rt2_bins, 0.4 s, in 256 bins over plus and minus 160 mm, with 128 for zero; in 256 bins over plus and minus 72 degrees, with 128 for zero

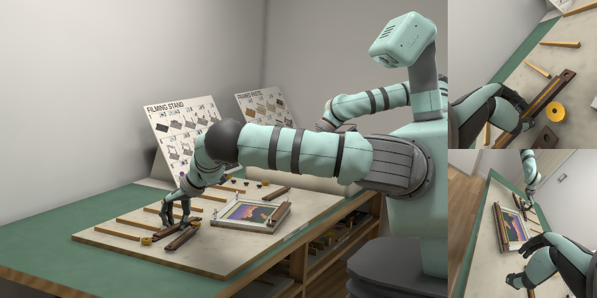R 455 -289 131, 0 0 -100, 64 77 0, 42, tips 13 12 104, 18 66 105, 3 67 105. L 655 95 28, 0 1 -100, -100 0 0, 16, tips 13 -25 104, 18 -53 105, 3 -54 105. Base. Camera -218 1398 560, 48 -85 -20, -86 -50 4

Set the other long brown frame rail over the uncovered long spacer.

0 128 128 128 128 128 128 122 128 128 128 128 128 128 128 128 128 128 127 129 128 128 128 252 128 128 128 128 128 128 128 129 128 128 128 128
